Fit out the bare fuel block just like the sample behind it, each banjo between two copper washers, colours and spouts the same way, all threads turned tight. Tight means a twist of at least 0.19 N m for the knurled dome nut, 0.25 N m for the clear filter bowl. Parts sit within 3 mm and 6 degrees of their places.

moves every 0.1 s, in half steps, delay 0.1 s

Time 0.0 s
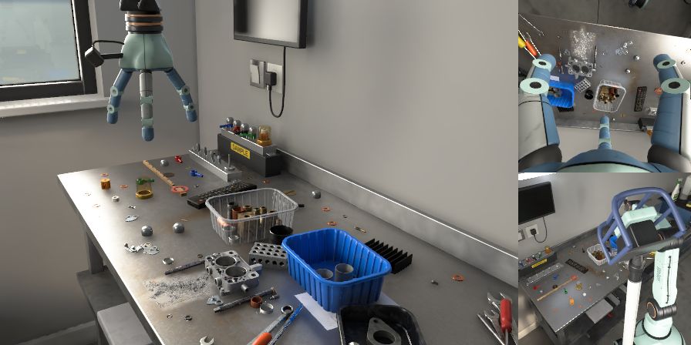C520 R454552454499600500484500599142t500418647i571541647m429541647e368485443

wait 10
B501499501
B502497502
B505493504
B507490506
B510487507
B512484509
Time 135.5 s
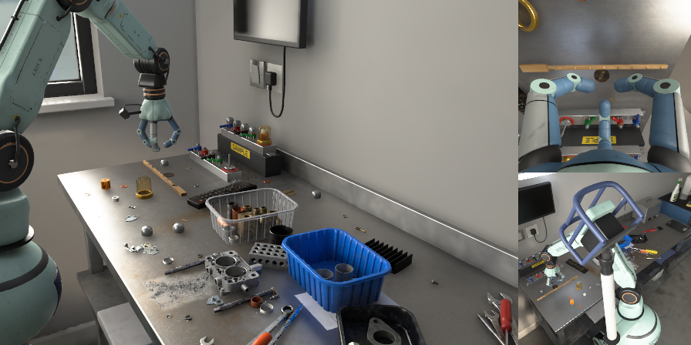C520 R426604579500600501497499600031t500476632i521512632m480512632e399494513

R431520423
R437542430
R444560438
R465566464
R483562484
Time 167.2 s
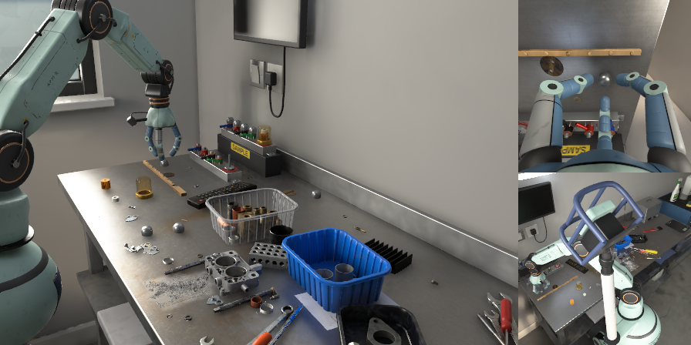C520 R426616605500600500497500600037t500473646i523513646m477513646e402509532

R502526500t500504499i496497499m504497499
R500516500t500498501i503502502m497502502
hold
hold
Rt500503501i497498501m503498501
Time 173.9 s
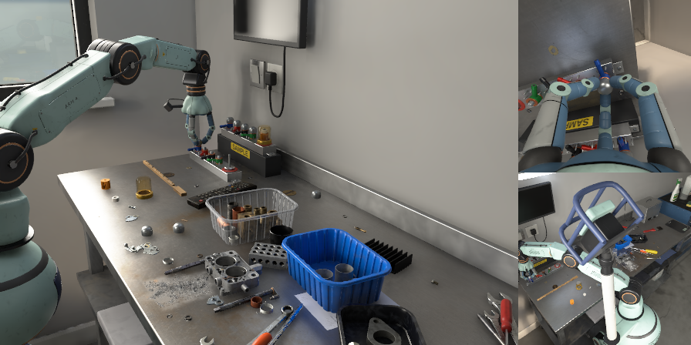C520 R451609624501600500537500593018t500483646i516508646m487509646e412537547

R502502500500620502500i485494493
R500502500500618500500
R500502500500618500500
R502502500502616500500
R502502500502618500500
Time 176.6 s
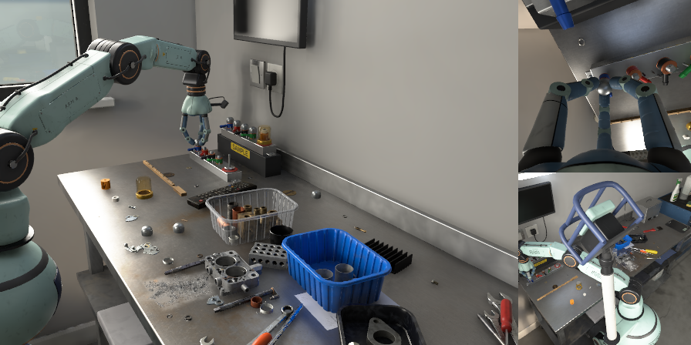C520 R451609624500600500476500403018t500483646i514508646m485508646e413537547

R502502500500466500500t500498500i502501500m498501500
R502502500500420500500t500496500i503502500m497502500
R500502500500392498500i503501500
R500500500500384498500
R500498500500384498500i502501500m499501500
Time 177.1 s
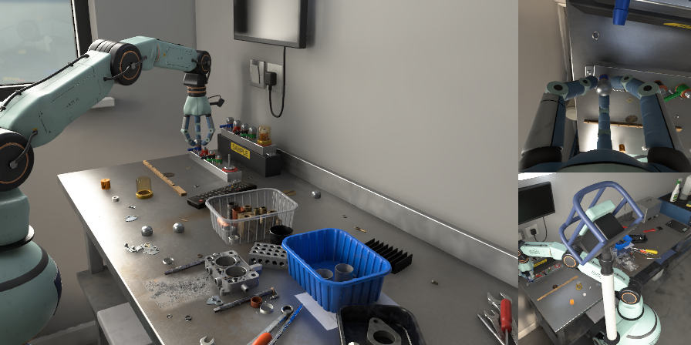C520 R451610624500600500527500404025t500479646i517510646m482510647e413537547

R500500500498384500500m499501500
R500500500498386500500
R500500500500384500500
R500500500500384500500
R500500500500382498500t500499500
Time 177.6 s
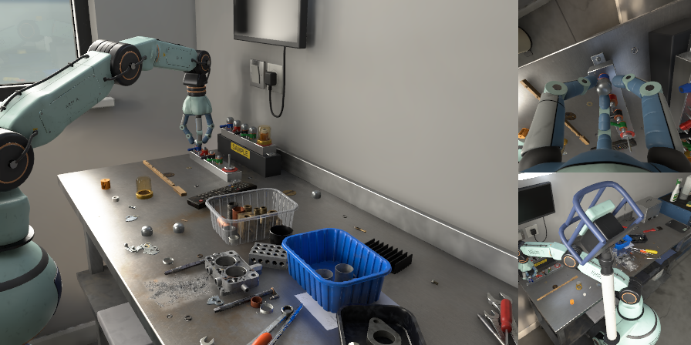C520 R451610624500600500598500481028t500478646i519511646m481511647e413537547

R500500500500384498500
R500498500500384500500
R500500500500382500500
R500500500500382498500
R500500500498384498500
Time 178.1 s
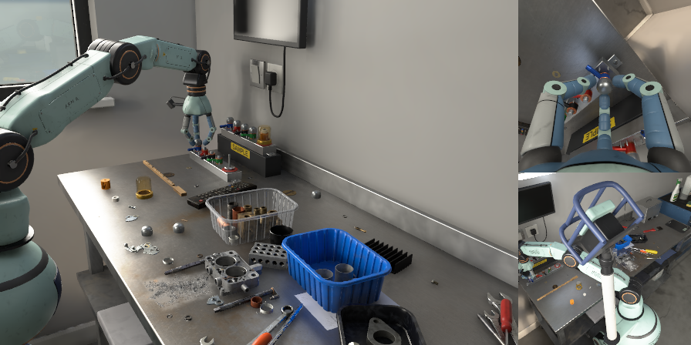C520 R451610624500600500560500580028t500477646i519511646m481511647e413537547

R500500500498384500500
R500500500498382500500
R500500500500382498500
R500500500500384498500
R500500500500384500500
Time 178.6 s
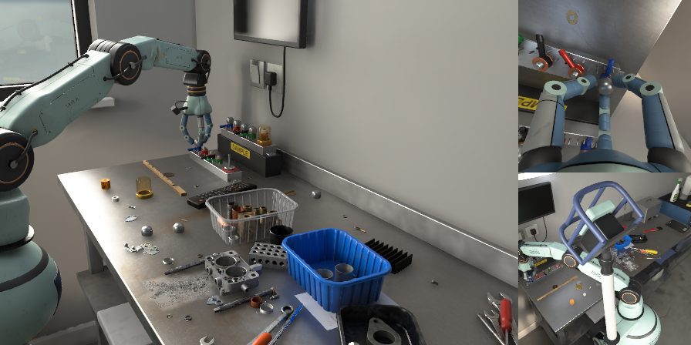C520 R451610624500600500455500589028t500477646i519511646m481511647e413537547

R500500500500384500500
R500500500500382498500
R500500500500380498500
R500500500498384498500
R500500500498384498500
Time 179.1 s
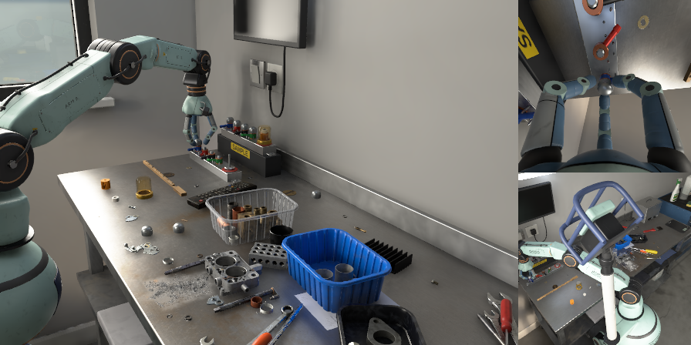C520 R451609624500600500400500498028t500477646i519511646m481511647e413537547

R500500500500384500500m501499500
R500500500500414500500t500504500i496498500m504498500
hold
R500500500500524500500m505498500
R500500500502578500500t500504500i496498500m500500499
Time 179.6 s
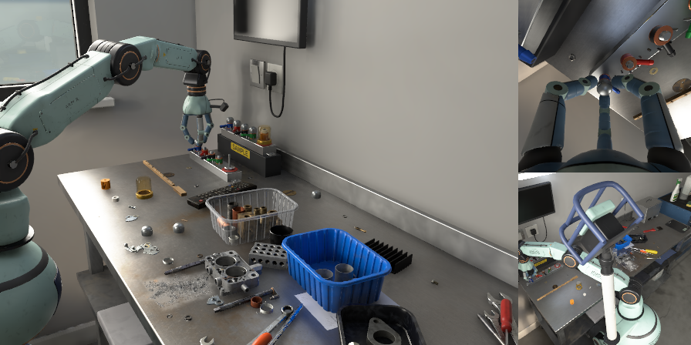C520 R451609624500600500433500426023t500480646i517510646m483510647e413537547

R500500500502610500500t500504500i496498500m500500499
R500500500500620502500i501500500
R500500500500616502500t500501499i495498498m507495498
R500500500500618500500t500505497i489495494m512493495
R498500500500616500500t500509495i484493491m516490492
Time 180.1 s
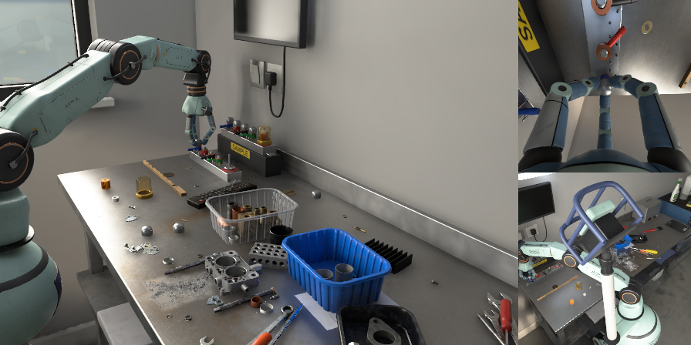C520 R451610624500600500401500512021t500483647i517509647m483510646e413537547

R500500500500616502500m514491493
R500498500502618502500i484496492m514492493
R500498500502616500500
R500498500500618502500i484497493
R502498502500618502500
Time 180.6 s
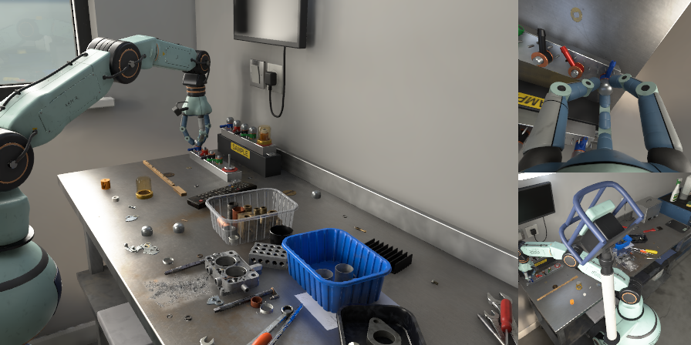C520 R451610624500600500467500594018t500484645i516506646m485509646e412536546

R502498502500618502500i483497492
R502498500502618500500
R502498500502616500500
R502498500500618500500i482498492m513493493
R502498500500620502500
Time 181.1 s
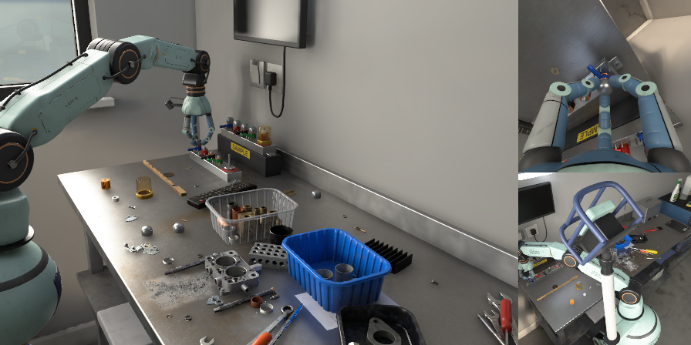C520 R451610624500600500570500571018t500484646i516507646m485509646e412537547

R502498500502618502500
R504498500502618500500
R504498498500616500500
R502498498500618500500
R502498498500618500500
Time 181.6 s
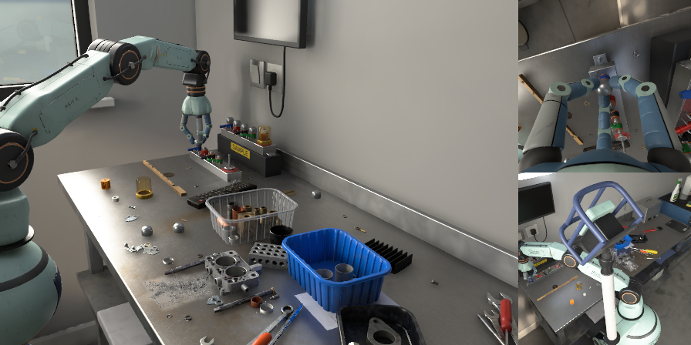C520 R451610624500600500595500467018t500483646i515507646m485508646e413537547

R502498498500618502500
R502498498502620502500
R502498498500618500500t500508497m515494493
R500498498500616500500
R500498498500586500500
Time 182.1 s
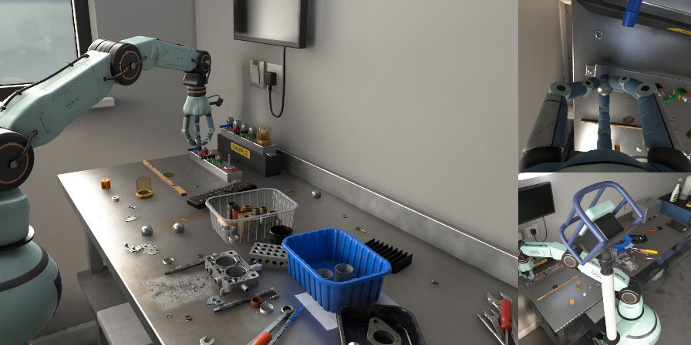C520 R451610624500600500511500401018t500483646i515507646m484508646e413538547

R500498498500538500500
hold
hold
Rt500505497i488497494m511496495
R500500498500490500500t500502499i496499499m503499499
